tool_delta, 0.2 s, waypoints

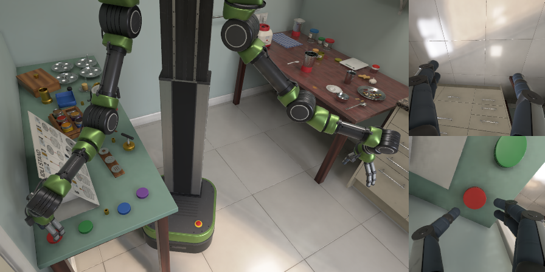R -501 952 525, -1 100 0, 89 0 -45, 60, tips 0 -39 146, 12 37 146, -12 38 147. L 741 885 820, 13 99 -7, -37 11 92, 126, tips 0 75 145, 12 -74 147, -12 -74 147. Base. Camera 1012, 4 66 75, 100 -6 0

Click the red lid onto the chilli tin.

R506494530499501500501t500500500i500501500m500501500 L500500500 B500500500
